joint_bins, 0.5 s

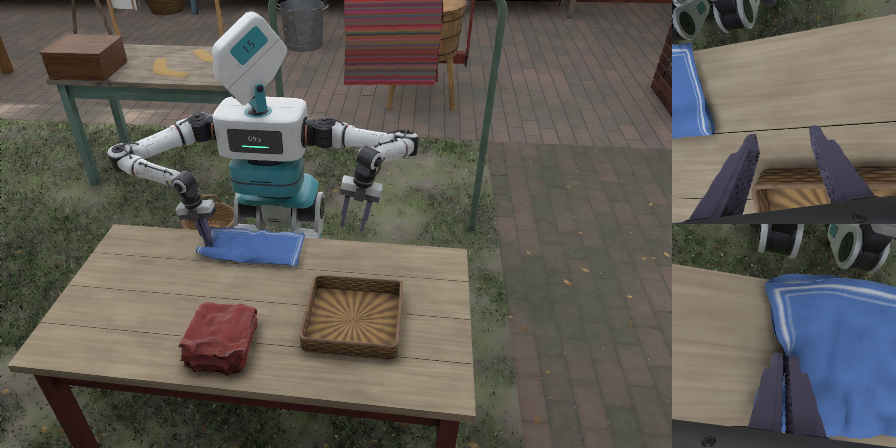R joints 81 53 -89 124 85 -79 71, 365 -152 801, 0 17 -98, -1 98 17, 4. L joints 92 80 -73 104 105 -101 28, 401 389 952, 5 -20 -98, -1 98 -20, 56. Torso joints 276. Base. Camera 1912 596 2106, -79 -14 -60, -15 99 -3

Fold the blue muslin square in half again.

145 109 141 126 147 109 146 0 128 128 128 128 128 128 128 112 128 128 128 128
